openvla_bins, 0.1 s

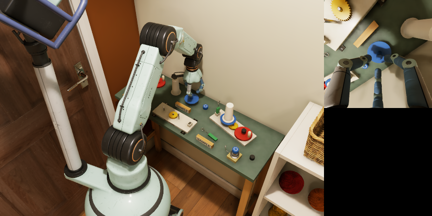R 156 -84 1469, 8 69 72, 39 -68 61, 35, tips 0 -26 147, 22 12 146, -22 13 147. Camera 1100, -8 -68 -73

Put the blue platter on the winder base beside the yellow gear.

128 130 130 128 128 128 64 128 128 128 128 128 128 128 128 128
